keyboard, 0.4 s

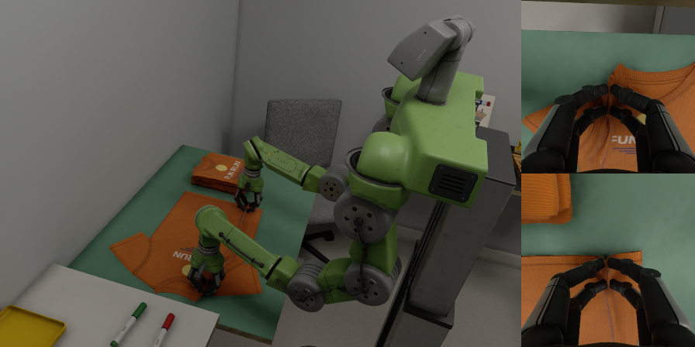R 53 977 1267, -2 100 1, 96 2 -28, 0, tips 18 -10 144, 18 6 144, -18 8 144, -18 -8 144. L -60 977 867, -2 100 1, -96 -2 27, 0, tips 18 9 145, 18 -7 144, -18 -8 144, -18 8 144. Base. Camera 1001, 6 54 84, 99 -10 0

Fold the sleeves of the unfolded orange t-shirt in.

R> a2 r31 w1 i1 j4 L> a2 r31 i1 j4 x1
